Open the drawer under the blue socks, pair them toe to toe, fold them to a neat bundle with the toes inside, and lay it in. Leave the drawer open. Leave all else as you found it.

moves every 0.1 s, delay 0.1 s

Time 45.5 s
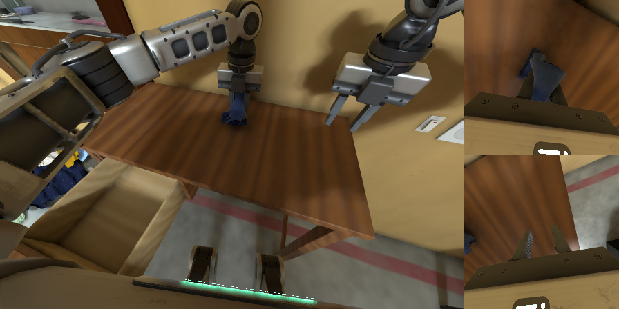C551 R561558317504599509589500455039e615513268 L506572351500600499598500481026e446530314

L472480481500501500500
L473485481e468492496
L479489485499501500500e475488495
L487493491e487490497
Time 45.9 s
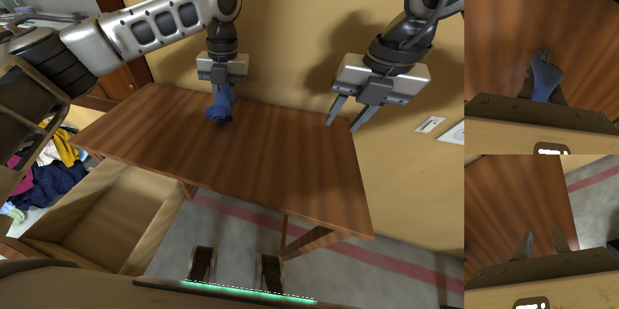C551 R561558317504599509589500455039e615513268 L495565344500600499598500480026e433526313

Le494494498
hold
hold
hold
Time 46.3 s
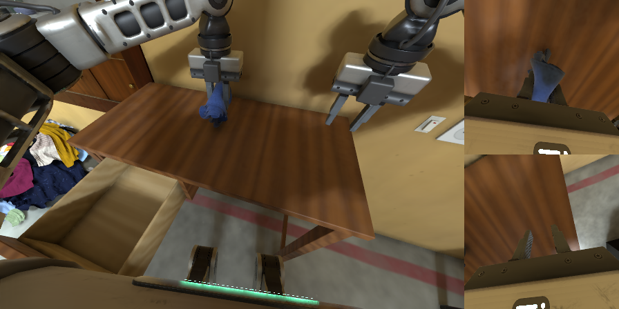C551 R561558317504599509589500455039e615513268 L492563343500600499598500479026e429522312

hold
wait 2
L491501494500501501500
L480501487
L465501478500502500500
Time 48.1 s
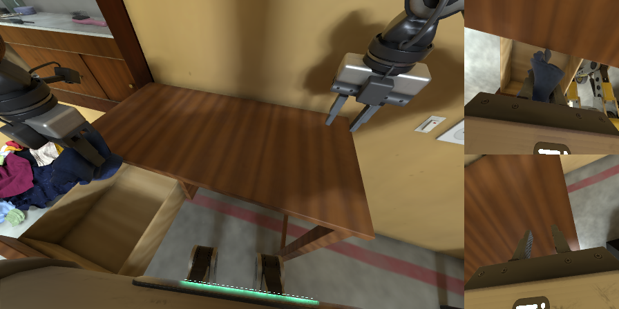C551 R561558317504599509589500455039e615513268 L423570299500600500595500469026e372529255

L472536483500502500500e499500455
L482544491e500501475
L491549498
L495550500
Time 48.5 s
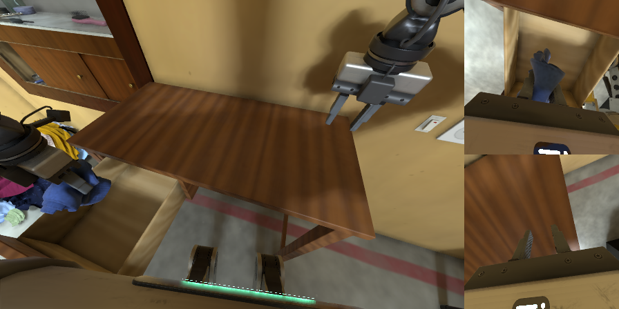C551 R561558317504599509589500455039e615513268 L412587293500600499594500466026e371528235

L497550500
L501544500
L506537498
L511529496498500501500
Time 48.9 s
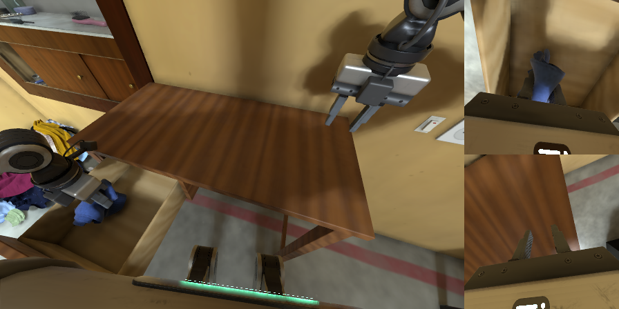C551 R561558317504599509589500455039e615513268 L412608293500600499594500467026e371528239

L514523495497500501500
L516517495496500502500
L516512494495500502500
L513507496496500501500
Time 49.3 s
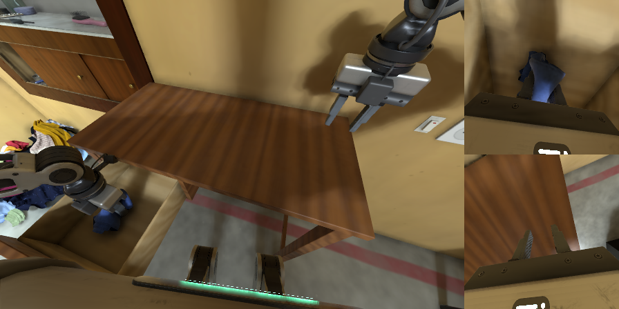C551 R561558317504599509589500455039e615513268 L418618291497600494594500467026e371531249

L508505497497500501519
L502505498
L497505500499500499537
L493504501502500499500
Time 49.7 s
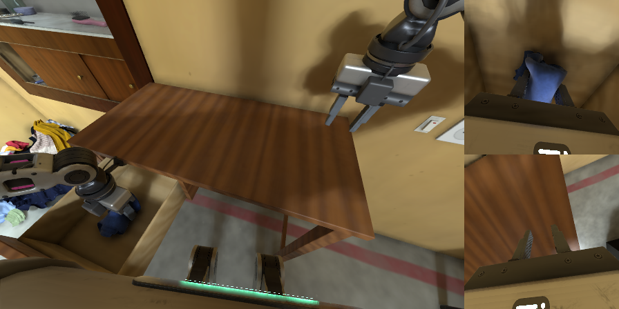C551 R561558317504599509589500455039e615513268 L421619290496599491594501467060e372533255

L492504502504500498521
L493504501
L493504501501500499521
L492503502502500498500
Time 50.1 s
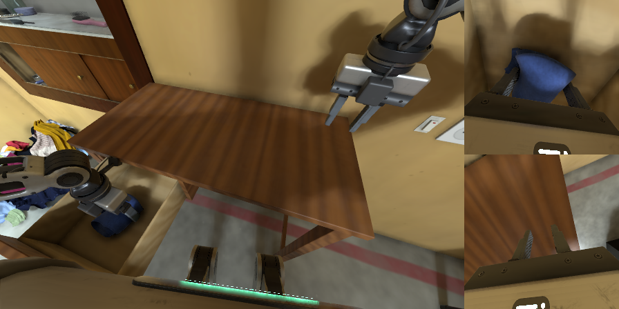C551 R561558317504599509589500455039e615513268 L418619291497600495594501467101e371532252

L493501501504500497500
L495496501
L498489500
L499474500
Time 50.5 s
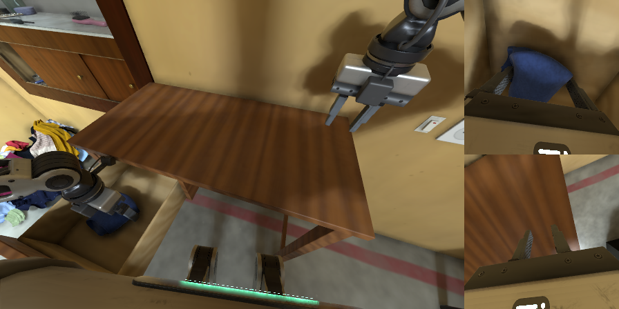C551 R561558317504599509589500455039e615513268 L416618291499600499594501466108e371530247

L500461501
L500451501e499497480
L500445500e501500481
L500442500e500501485
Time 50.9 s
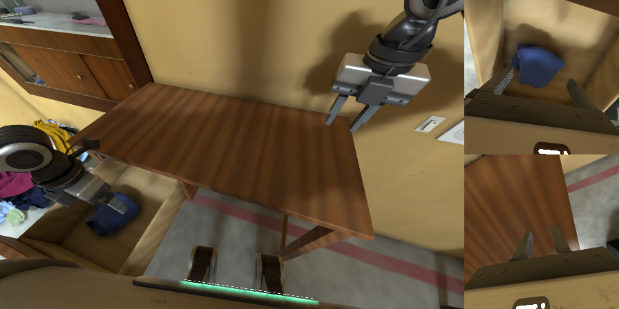C551 R561558317504599509589500455039e615513268 L416600292500600499594500467108e371528240

L500444500
L500455500
L500468500
L500482500
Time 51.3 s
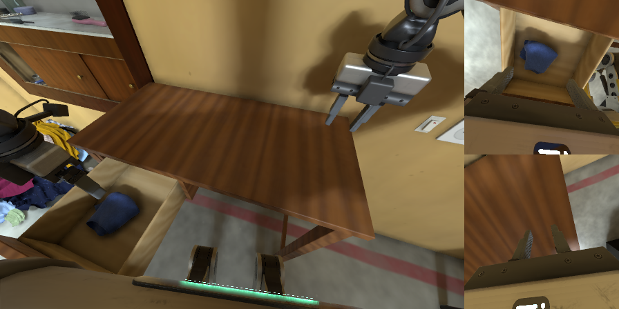C551 R561558317504599509589500455039e615513268 L416578292500600499594500466108e371528236

hold
hold
hold
hold
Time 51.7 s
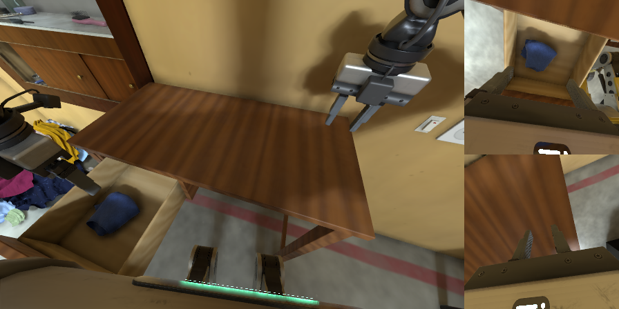C551 R561558317504599509589500455039e615513268 L416575291500600499594500467108e371529237

hold
hold
hold
hold
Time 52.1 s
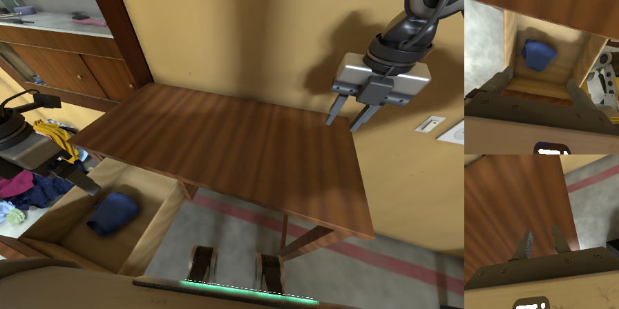C551 R561558317504599509589500455039e615513268 L416575291500600499594500467108e371529237

hold
hold
hold
hold
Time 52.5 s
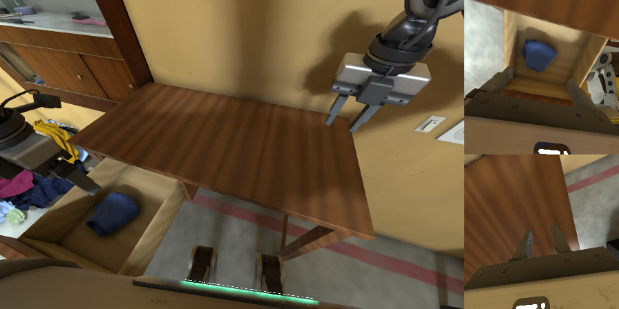C551 R561558317504599509589500455039e615513268 L416575291500600499594500467108e371529237

done
